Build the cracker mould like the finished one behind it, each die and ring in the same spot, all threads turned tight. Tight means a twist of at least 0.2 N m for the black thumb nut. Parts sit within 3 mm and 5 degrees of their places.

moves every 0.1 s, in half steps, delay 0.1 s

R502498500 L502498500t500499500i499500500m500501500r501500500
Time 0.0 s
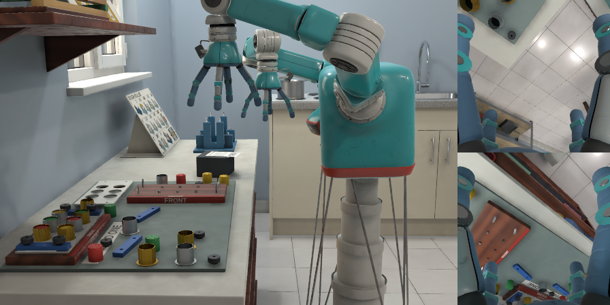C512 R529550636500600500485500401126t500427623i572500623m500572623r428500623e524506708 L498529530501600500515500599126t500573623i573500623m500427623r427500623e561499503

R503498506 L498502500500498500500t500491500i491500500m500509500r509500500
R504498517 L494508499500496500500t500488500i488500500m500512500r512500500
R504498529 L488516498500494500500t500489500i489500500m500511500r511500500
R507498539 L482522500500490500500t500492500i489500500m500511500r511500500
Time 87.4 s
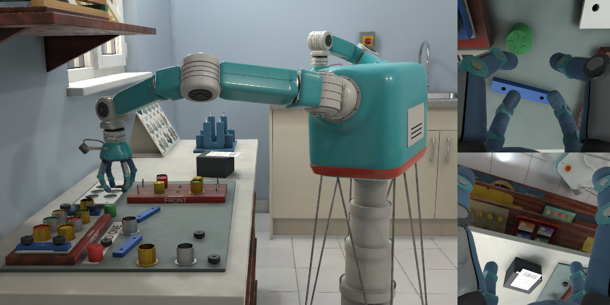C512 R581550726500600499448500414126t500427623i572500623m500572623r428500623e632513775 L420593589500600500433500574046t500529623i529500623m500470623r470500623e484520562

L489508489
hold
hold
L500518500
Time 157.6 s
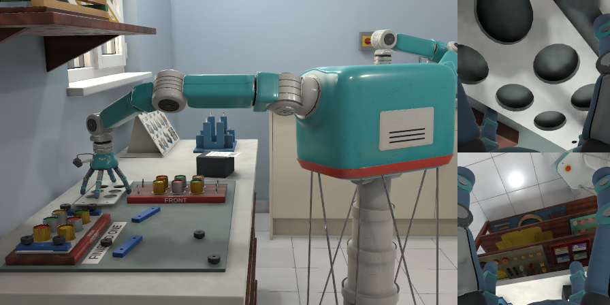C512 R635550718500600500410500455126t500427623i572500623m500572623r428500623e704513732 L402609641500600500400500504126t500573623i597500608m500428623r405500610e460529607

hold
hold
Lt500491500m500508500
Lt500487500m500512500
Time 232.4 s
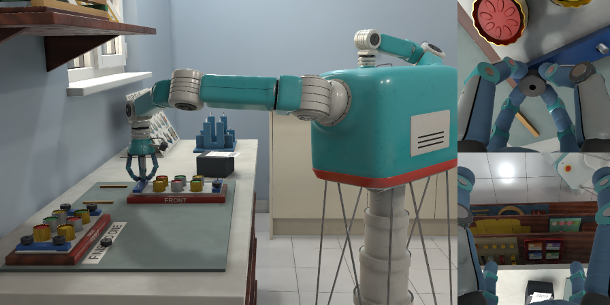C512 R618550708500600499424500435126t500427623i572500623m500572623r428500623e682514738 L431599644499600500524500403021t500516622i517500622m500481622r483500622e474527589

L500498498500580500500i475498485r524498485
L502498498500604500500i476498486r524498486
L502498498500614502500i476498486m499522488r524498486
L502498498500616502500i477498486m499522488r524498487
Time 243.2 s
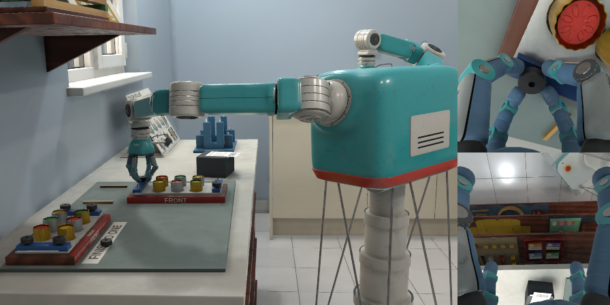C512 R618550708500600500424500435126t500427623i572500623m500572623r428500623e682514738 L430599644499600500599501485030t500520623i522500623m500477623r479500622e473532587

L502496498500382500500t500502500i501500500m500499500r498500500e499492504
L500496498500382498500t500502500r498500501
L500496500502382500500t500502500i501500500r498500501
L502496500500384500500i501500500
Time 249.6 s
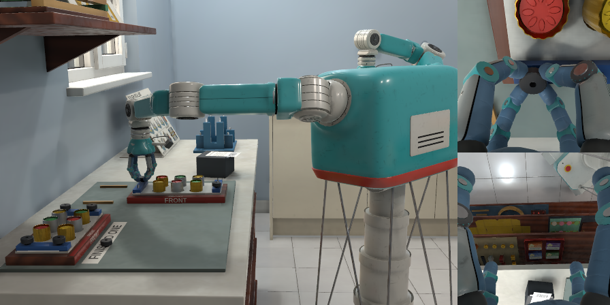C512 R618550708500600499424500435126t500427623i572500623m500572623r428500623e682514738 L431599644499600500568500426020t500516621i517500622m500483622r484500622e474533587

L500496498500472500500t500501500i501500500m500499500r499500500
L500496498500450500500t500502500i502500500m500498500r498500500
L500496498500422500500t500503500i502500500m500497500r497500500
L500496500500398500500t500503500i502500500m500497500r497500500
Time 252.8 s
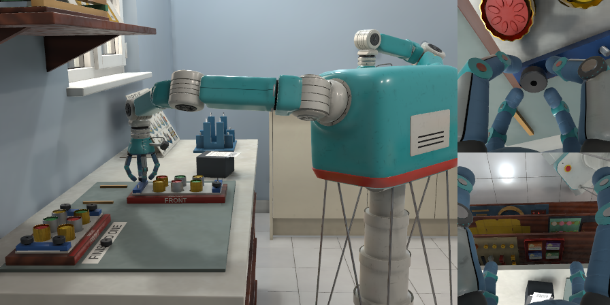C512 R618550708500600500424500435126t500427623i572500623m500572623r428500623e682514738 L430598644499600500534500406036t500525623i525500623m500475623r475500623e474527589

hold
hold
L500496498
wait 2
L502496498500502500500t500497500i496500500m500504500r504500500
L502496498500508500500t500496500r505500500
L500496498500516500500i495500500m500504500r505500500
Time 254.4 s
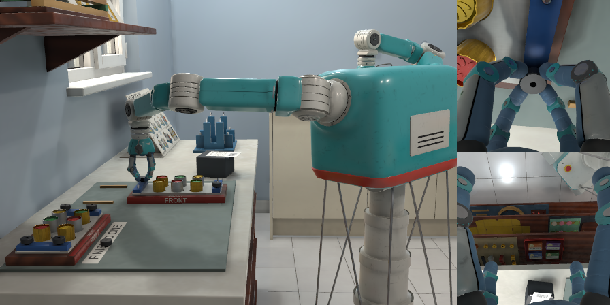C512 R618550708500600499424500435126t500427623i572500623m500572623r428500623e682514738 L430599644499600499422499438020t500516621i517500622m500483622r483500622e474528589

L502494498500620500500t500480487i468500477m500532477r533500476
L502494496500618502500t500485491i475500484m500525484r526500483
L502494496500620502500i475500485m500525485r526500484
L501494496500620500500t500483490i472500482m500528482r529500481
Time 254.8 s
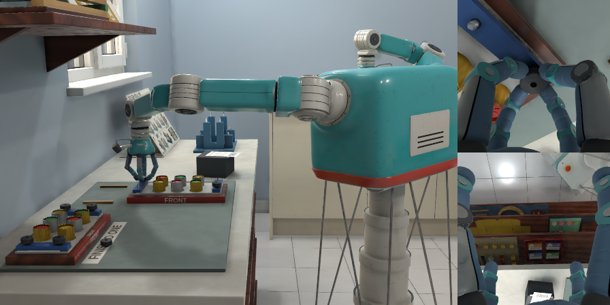C512 R618550709500600499424500435126t500427623i572500623m500572623r428500623e682514738 L430599644499600500405499532020t500516621i517500622m500483622r483500622e474529588

L501496496500620500500t500480488i469500479m500530479r532500477
L501496496500620502500t500479486i468500476m500532477r533500475
L501494496500620502500t500479487i468500477
L501494496500620500500
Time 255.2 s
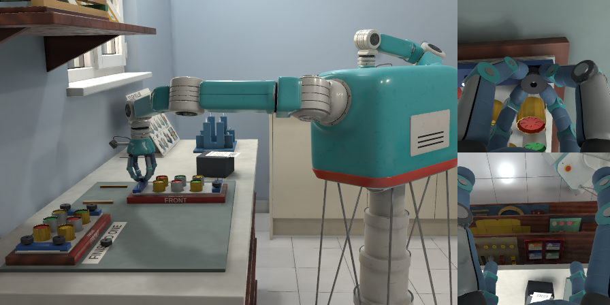C512 R618550708500600499424500435126t500427623i572500623m500572623r428500623e682514738 L430599644499600500465500594020t500516621i516500622m500483622r483500622e474531587

L501496496500620500500
L501494496500620502500
L501494496500620502500
L501496496500618502500
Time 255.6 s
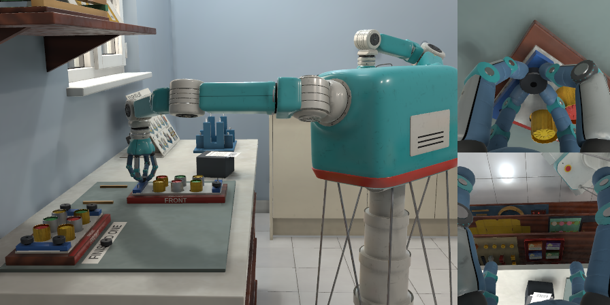C512 R618550708500600499424500435126t500427623i572500623m500572623r428500623e682514738 L431599644500600500541500591020t500516621i516500622m500483622r483500622e474532587

L501496496500620502500
L501494496500620500500e500494502
L501494496498620500500
L501496496500618502500
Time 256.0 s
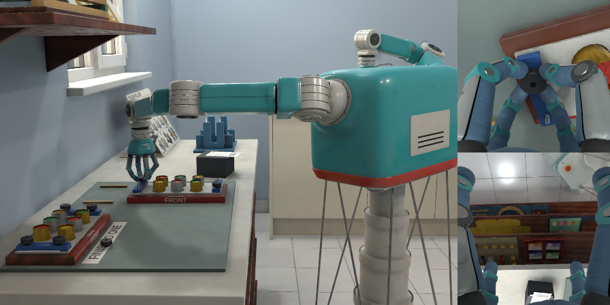C512 R618550708500600499424500435126t500427623i572500623m500572623r428500623e682514738 L431599644500600500597500526020t500516621i517500622m500483622r484500622e474532587

L501496496500618502500
L501494496500620500500
L500496498498612500500
L500496498500572502500
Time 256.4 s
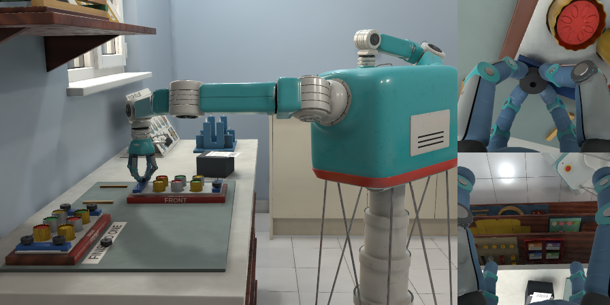C512 R618550708500600499424500435126t500427623i572500623m500572623r428500623e682514738 L431599644500600500576500435020t500516621i517500622m500483622r484500622e474533587

hold
L500494498500504500500t500484491i474500483m500525484r526500484
Li473500483m500526484r527500483
Lt500481489i470500480m500529481r530500480
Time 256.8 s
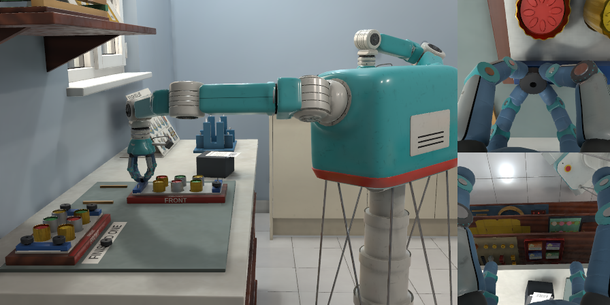C512 R618550708500600499424500435126t500427623i572500623m500572623r428500623e682514738 L431599644499600500568500426020t500516621i517500622m500483622r484500622e474533587

Lt500485491i475500485m500524485r525500485
L500496498500496500500t500495498i491500496m500509496r509500496
L500496498500490500500t500501500i501500500m500499500r499500500
L500496498500472500500t500502500i502500500m500498500r498500500
L500496498500450500500t500503500i503500500m500497500r497500500
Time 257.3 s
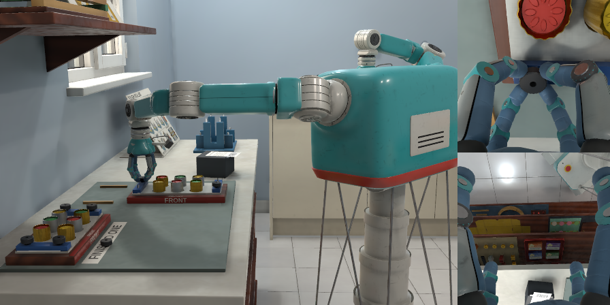C512 R618550708500600500424500435126t500427623i572500623m500572623r428500623e682514738 L431599644499600500575500433024t500518622i519500623m500481622r482500623e474533587

L500496498500422500500t500503500m500497500r497500500
L500498498502398500500i502500500r497500500
L502498500502386500500t500501500i501500499
L502498500500382500500t500501500i502500500m500499500r497500500
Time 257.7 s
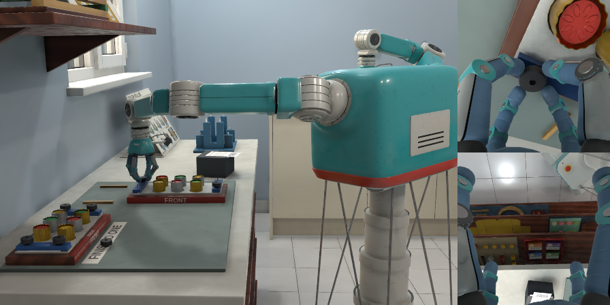C512 R618550708500600500424500435126t500427623i572500623m500572623r428500623e682514738 L430599644499600500599501486029t500521622i522500623m500478622r479500623e473532587

L502496500500382500500t500502500i503500500m500498500r497500500
L502498498500382500500t500503501
L502498498502382498500t500503501m500498500r498500500
L500498500502382500500e499492504
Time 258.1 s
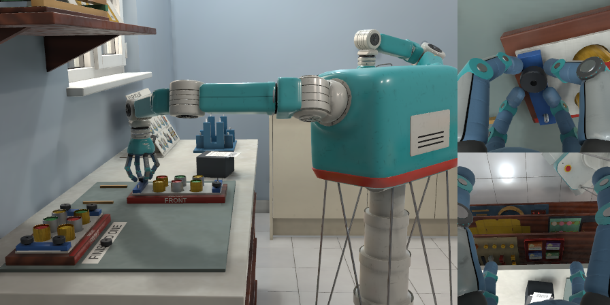C512 R618550708500600500424500435126t500427623i572500623m500572623r428500623e682514738 L431599644500600500567500574034t500524622i524500623m500476622r476500623e474532587

L500496498500382500500m500499501r499500501
L502496500500384500500
L500496498500384500500
L500498498502382500500
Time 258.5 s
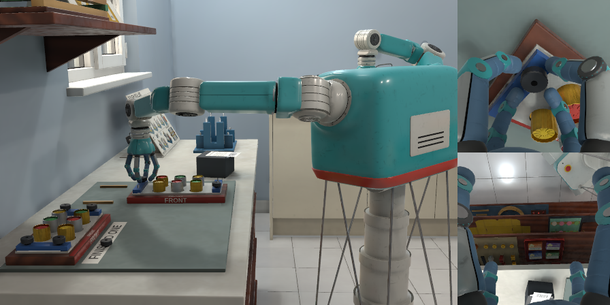C512 R618550708500600500424500435126t500427623i572500623m500572623r428500623e682514738 L431599644499600499498501600036t500524623i525500623m500475623r475500623e474531588

L502498500502382500500
L502498498500382500500
L500496498500382498500
L500496498502382498500
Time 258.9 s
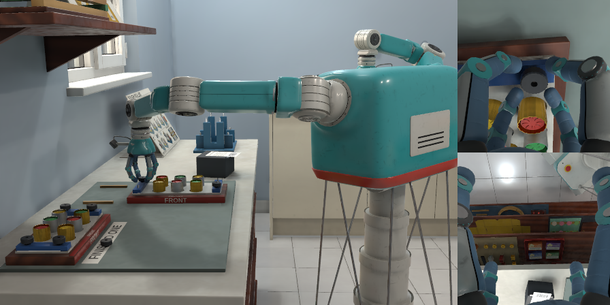C512 R618550708500600500424500435126t500427623i572500623m500572623r428500623e682514738 L430599644499600500422500562036t500524623i525500623m500475623r475500623e474530588

L502496500500382500500
L502496500500382500500
L502498500500384500500e501488504
L500498498500384500500
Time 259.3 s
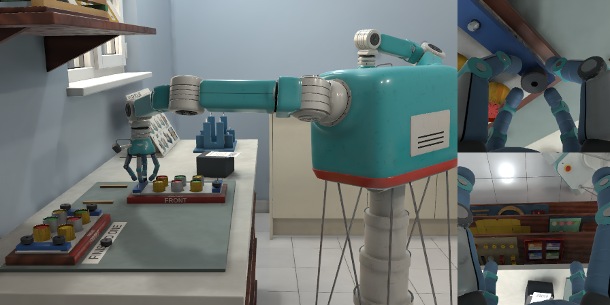C512 R618550708500600499424500435126t500427623i572500623m500572623r428500623e682514738 L431599644499600500405499470036t500524623i525500623m500475623r475500623e474529588

L500496498500382500500
L500496498502382500500
L500496500502382500500
L500498500500382498500
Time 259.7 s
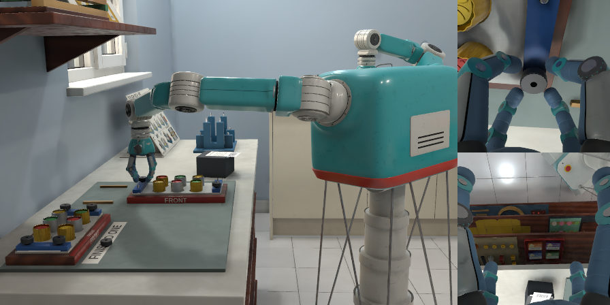C512 R618550708500600500424500435126t500427623i572500623m500572623r428500623e682514738 L430599644499600500452500412036t500524623i525500623m500475623r475500623e474527588

L502498498500382498500
L502498498500392500500
L500496498500432500500
L500496500500474500500
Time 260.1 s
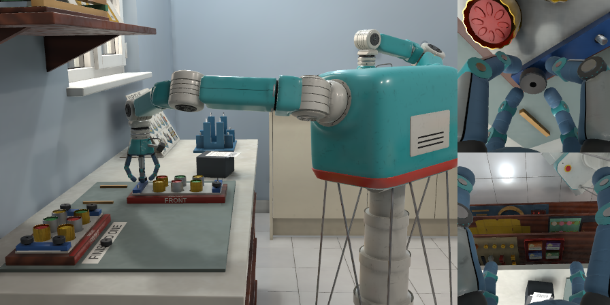C512 R618550708500600500424500435126t500427623i572500623m500572623r428500623e682514738 L431599644499600500530500405036t500524623i525500623m500475623r475500623e474527589

hold
hold
L502496498500504500500t500497501i497500501m500505500r505500500
L502498498500508500500t500489501i489500501m500511500r511500500
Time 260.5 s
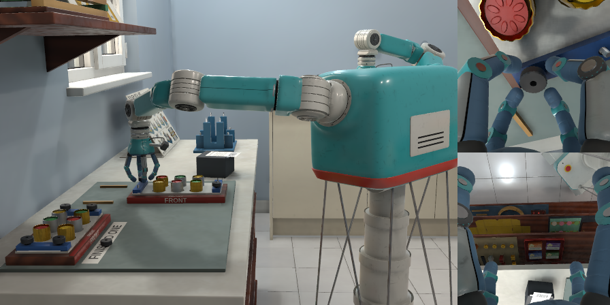C512 R618550708500600500424500435126t500427623i572500623m500572623r428500623e682514738 L430599644500600500534500406035t500524623i524500623m500476623r476500624e474527589

L500498498500516500500t500493498i490500497m500511496r511500496
L500498498500530500500t500497499i497500499m500503499r504500499
L502496498500564500500t500494497i493500497m500507497r506500497
L502494498500600500500t500484493i479500490m500521490r520500490
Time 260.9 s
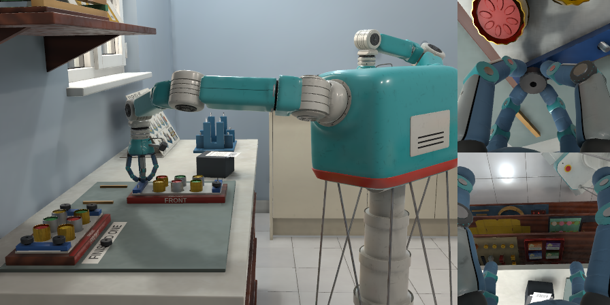C512 R618550708500600499424500435126t500427623i572500623m500572623r428500623e682514738 L430599644500600499508499400023t500518623i519500623m500481623r482500623e474527589

L502496498500616500500t500475486i466500478m500534477r533500478
L500496498500620502500t500472481i462500470m500539469r538500470
L502496498500620502500
L502496498500620500500
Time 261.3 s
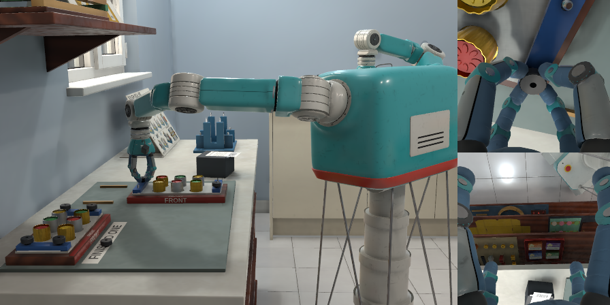C512 R618550708500600499424500435126t500427623i572500623m500572623r428500623e682514738 L430599644499600500429499430019t500516622i516500622m500483623r484500622e474529588

L502494498500620500500
L502494498500620500500i464500471
L502496498500620500500
L502496498500620502500e500498498
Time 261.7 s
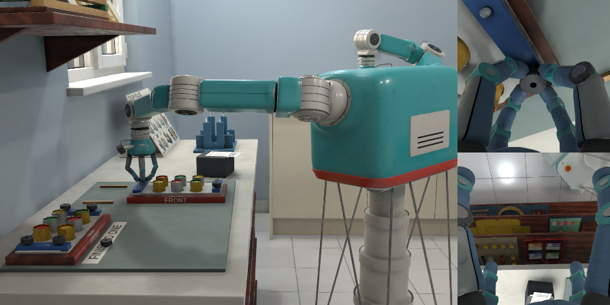C512 R618550708500600499424500435126t500427623i572500623m500572623r428500623e682514738 L430599644500600500401500511019t500516622i516500622m500483623r484500622e474530588

L502496498500620502500
L502496498500620500500
L502496496500620500500
L502496496500620502500
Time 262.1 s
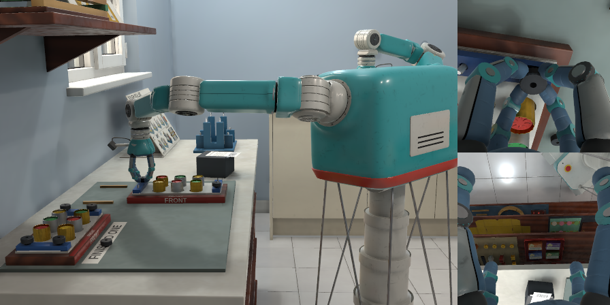C512 R618550708500600499424500435126t500427623i572500623m500572623r428500623e682514738 L430599644500600500437500577019t500516622i516500622m500483623r484500622e474531588

L501496496500620502500
L501496496500620500500
L501496496498620500500
L501496496498620502500
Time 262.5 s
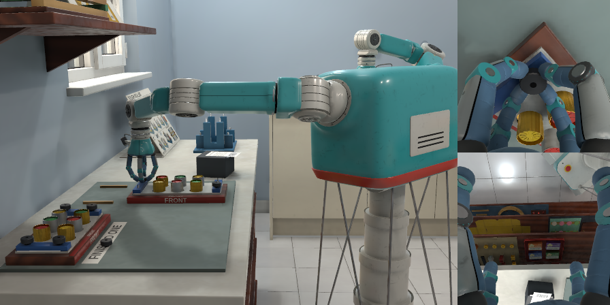C512 R618550708500600499424500435126t500427623i572500623m500572623r428500623e682514738 L431599644500600500531500595019t500516622i516500622m500483623r484500622e474532588

L501496496500620502500
L501496496500618500500
L501496496500618500500
L500496498500620500500
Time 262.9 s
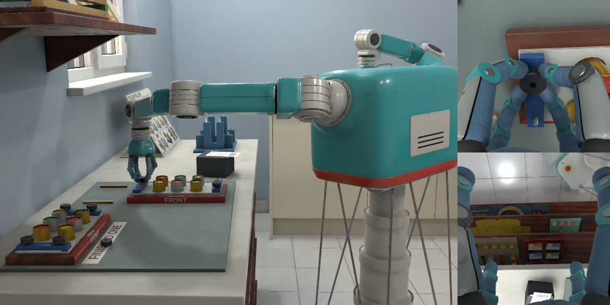C512 R618550708500600499424500435126t500427623i572500623m500572623r428500623e682514738 L431599644500600500593500537019t500516622i517500622m500483623r484500622e473533587

L500496498500620502500e500494500
L500496498500616502500
L500498498500480500500
hold
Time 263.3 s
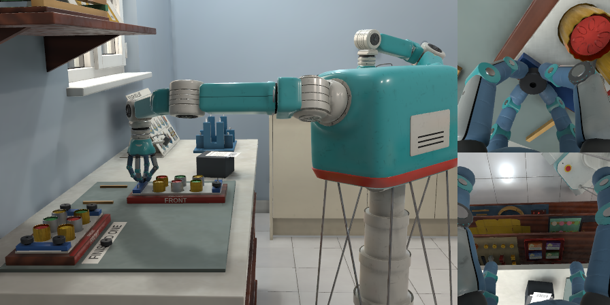C512 R618550708500600500424500435126t500427623i572500623m500572623r428500623e682514738 L431599644499600500596501473019t500516622i517500622m500483623r484500622e474532587

Lr536499471
hold
hold
L500496498500518500500
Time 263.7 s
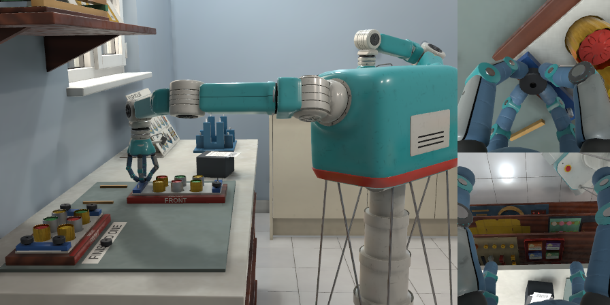C512 R618550708500600499424500435126t500427623i572500623m500572623r428500623e682514738 L431599644499600500600501502019t500516622i517500622m500483623r484500622e474532587

L500496498500538500500
L500498498500546500500
L500498498500544500500
L500496498500532500500
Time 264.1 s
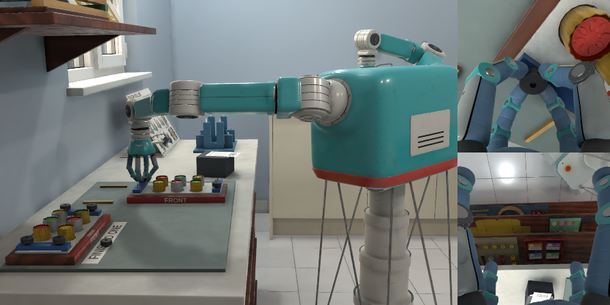C512 R618550708500600499424500435126t500427623i572500623m500572623r428500623e682514738 L431599644500600500597500477019t500516622i517500622m500483623r484500622e474533587

L502496498500520500500
hold
hold
Lt500479487i470499481m500531479r529499481
